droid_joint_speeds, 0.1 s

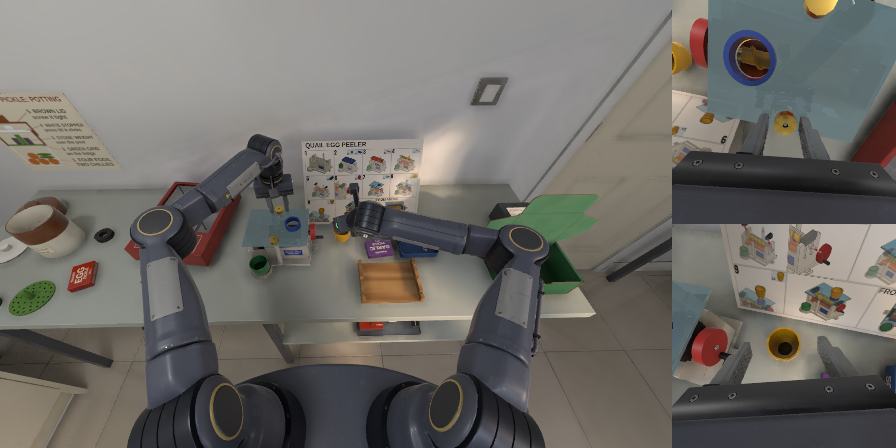R joints 29 79 70 101 57 -63 59, 595 -31 920, 60 22 -77, 34 -94 0, 82. L joints 21 74 68 54 99 -93 -141, 638 188 939, -1 0 -100, -17 99 0, 37. Torso joints 550. Base. Camera 52 0 1559, 64 0 -77, 0 -100 0

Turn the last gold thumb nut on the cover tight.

[0.00, 0.00, 0.00, 0.00, 0.00, 0.00, 0.00, 0.26, 0.00, 0.00, 0.00, 0.00, 0.00, 0.00, 0.00, 0.66, 0.000, 0.000, 0.000, 0.00]
